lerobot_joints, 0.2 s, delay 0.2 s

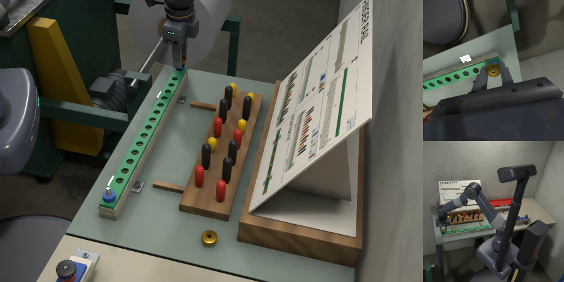R joints -28 52 78 -1 49 -125, 509 238 69, 1 -1 -100, 44 90 0, 28. Torso joints 514. Base. Camera 389 -804 745, 15 72 -67, 99 -16 4
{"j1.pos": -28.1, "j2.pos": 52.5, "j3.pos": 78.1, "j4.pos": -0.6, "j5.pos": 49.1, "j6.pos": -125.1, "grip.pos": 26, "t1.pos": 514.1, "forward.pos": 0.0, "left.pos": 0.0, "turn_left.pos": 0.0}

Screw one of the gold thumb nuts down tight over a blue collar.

{"j1.pos": -28.0, "j2.pos": 52.5, "j3.pos": 78.0, "j4.pos": -0.4, "j5.pos": 49.2, "j6.pos": -76.8, "grip.pos": 14, "t1.pos": 514.2, "forward.pos": -0.2, "left.pos": 0.0, "turn_left.pos": 0.0}
